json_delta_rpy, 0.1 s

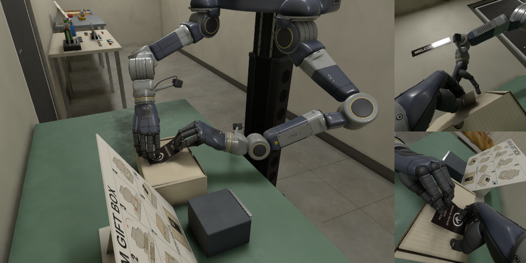R 547 52 875, -8 -12 -99, 54 83 -15, 50, tips 15 13 124, 21 78 125, 4 79 124, -13 81 122, -28 83 109. L 490 100 893, 63 -64 -44, -38 24 -89, 0, tips 15 -39 124, 21 -51 124, 4 -50 125, -13 -51 121, -27 -49 109. Base. Camera 946 689 1328, -59 -65 -48, -73 68 -2

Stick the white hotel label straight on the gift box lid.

{"right": {"grip": 0.57}, "left": {"position": {"x": -0.1, "y": -0.6, "z": -0.2}, "grip": 0.01, "thumb": {"thumb_x": -0.1, "thumb_y": 1.5, "thumb_z": 0.0}, "index": {"index_x": 0.0, "index_y": -1.7, "index_z": 0.0}, "middle": {"middle_x": 0.0, "middle_y": -1.7, "middle_z": -0.1}, "ring": {"ring_x": 0.0, "ring_y": -1.6, "ring_z": 0.0}, "little": {"little_x": 0.0, "little_y": -1.6, "little_z": 0.0}}}
